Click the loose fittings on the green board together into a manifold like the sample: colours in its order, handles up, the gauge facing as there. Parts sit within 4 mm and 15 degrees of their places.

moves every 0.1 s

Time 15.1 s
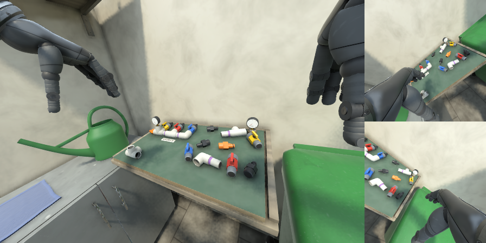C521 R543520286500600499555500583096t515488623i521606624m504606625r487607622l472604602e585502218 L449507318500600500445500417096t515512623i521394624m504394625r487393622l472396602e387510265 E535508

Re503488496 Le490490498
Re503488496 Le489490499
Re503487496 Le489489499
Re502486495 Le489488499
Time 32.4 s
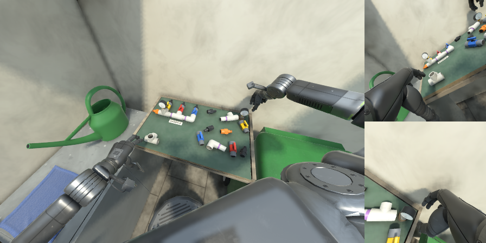C549 R602618378500600499530500595041t515519624i524575625m506575625r490541566l479539560e627552285 L451627312508591540480540411096t515512623i523394624m506394625r490460566l478461560e388612216 E480549

L510509505502503499500e507507502
hold
L499501500
hold
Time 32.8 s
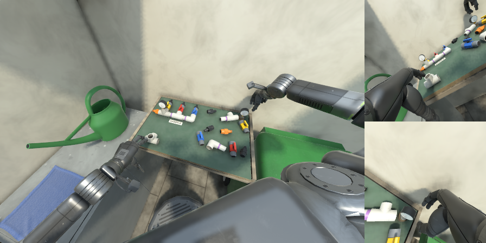C549 R602618378500600499530500595041t515519624i524575625m506575625r490541566l479539560e627552285 L454630313510591541478542412096t515512623i523394624m506394625r490460566l478461560e390613216 E480549

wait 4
R499499499 L498499500
hold
hold
R498499500
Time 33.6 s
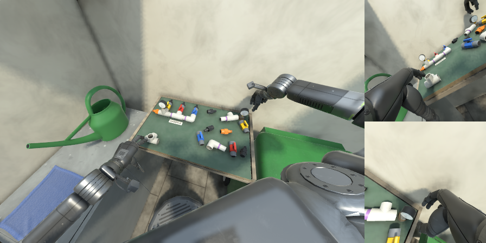C549 R602618378500600499531500595041t515519624i524575625m506575625r490541566l479539560e628552285 L454630313510591541478542412096t515512623i523394624m506394625r490460566l478461560e390613216 E480549

R495500501
R492502502
R488506503
R485509504501499500500
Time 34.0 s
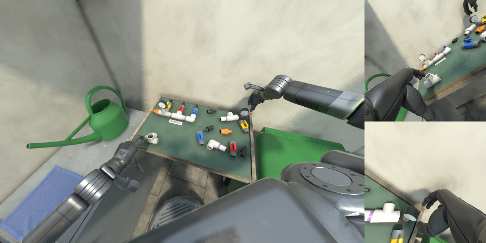C549 R598620379500600500530500595041t515519624i524575625m506575625r490541566l479539560e627553286 L454630313510591541478542412096t515512623i523394624m506394625r490460566l478461560e390613216 E480549

R486513504
R491516503
R495517501
R498516500
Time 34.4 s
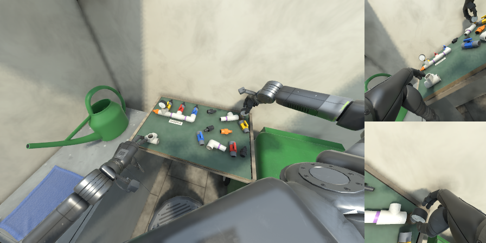C549 R595627380500600500530500596041t515519624i524575625m506575625r490541566l479539560e626556289 L454630313510591541478542412096t515512623i523394624m506394625r490460566l478461560e390613216 E480549

R499510500
R499506500
hold
hold
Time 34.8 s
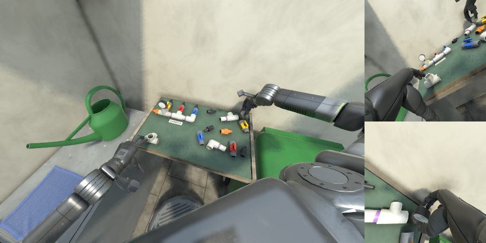C549 R595630380500600500530500596041t515519624i524575625m506575625r490541566l479539560e625557290 L454630313510591541478542412096t515512623i523394624m506394625r490460566l478461560e390613216 E480549

hold
Rt500503500i500497500m500497500
Rt500505500i500495500m500495500
Ri500495500m500495500
Rt500504500i500495500m500495500
